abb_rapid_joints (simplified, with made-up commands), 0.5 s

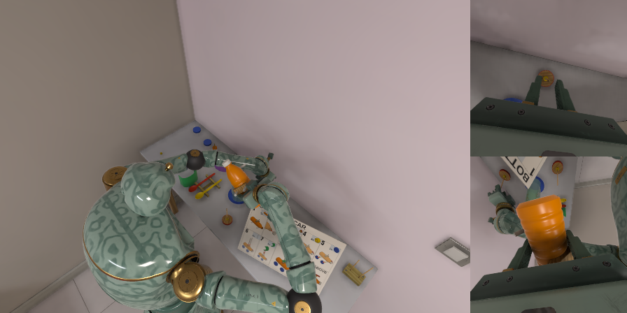R joints 117 60 -81 122 143 -75 -7, 404 -119 411, 15 67 -72, -98 2 -19, 64. L joints 89 -8 -95 39 90 -78 -104, 670 -17 122, 42 1 -91, 1 -100 -1, 27. Torso joints 324. Base. Camera 15 -481 1230, 44 48 -76, 74 -68 0
T_ROB_R: MoveAbsJ [117.3,59.8,-80.7,121.5,142.9,-75.2,-7.0], v10, fine, tool0;
T_ROB_R: g_MoveTo 64.3;
T_ROB_L: MoveAbsJ [89.4,-7.8,-95.0,39.2,89.8,-77.8,-104.1], v10, fine, tool0;
T_ROB_L: g_MoveTo 27.4;
Set_torso [323.6];
Set_base [0.0,0.0,0.0];

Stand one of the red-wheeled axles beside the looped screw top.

T_ROB_R: MoveAbsJ [117.2,59.9,-80.7,121.5,142.9,-75.2,-7.1], v10, fine, tool0;
T_ROB_R: g_MoveTo 61.7;
T_ROB_L: MoveAbsJ [87.0,-11.9,-94.4,29.7,88.4,-74.0,-110.3], v80, fine, tool0;
Set_base [-0.1,0.0,0.0];
